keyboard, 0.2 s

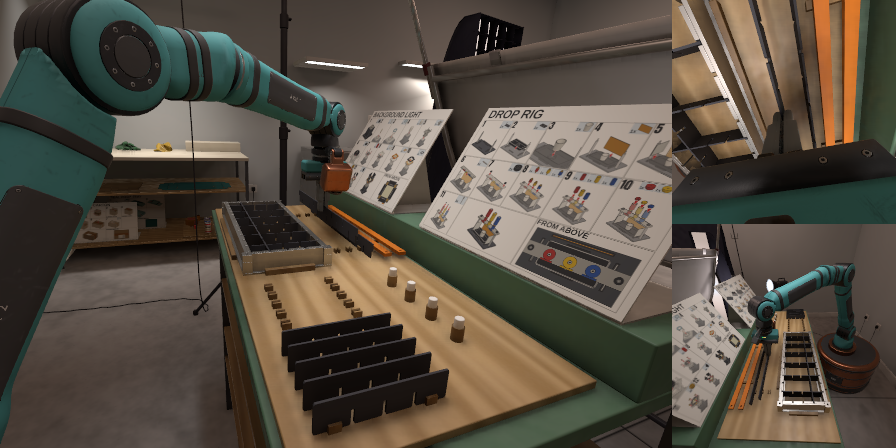R -26 216 926, 0 100 0, 93 0 37, 2. Camera 299, 1 27 96, 100 -5 0

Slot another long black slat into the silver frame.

> a36 r14 s14 x2
